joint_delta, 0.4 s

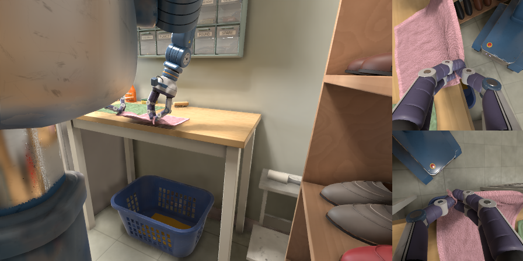R joints 142 19 129 25 -19 -89, 399 -179 858, -4 40 -92, 60 74 30, 0, tips 0 -14 144, 12 -1 146, -12 0 145. L joints 118 -20 76 51 -64 -79, 529 -40 858, -32 -52 -79, -52 80 -31, 0, tips 0 4 145, 12 3 144, -12 -8 147. Torso joints 692. Camera -317 -176 1019, 93 -22 -29, -22 -98 2

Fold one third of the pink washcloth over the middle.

R507589483369483734500t500526485i500478486m500480488 L492500474501482688500t500472481i500516490m500527486
